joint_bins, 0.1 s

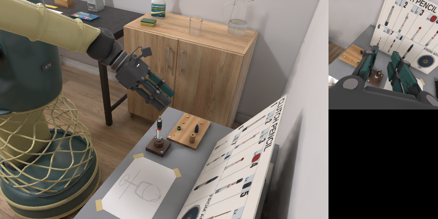R joints 144 34 40 124 -124 -43 -83, 766 -112 204, 79 12 -60, 16 -99 0, 34. Torso joints 458. Base. Camera 997 -678 642, -29 73 -62, 91 40 4

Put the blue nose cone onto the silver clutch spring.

127 120 127 118 159 134 106 77 127 128 128 128
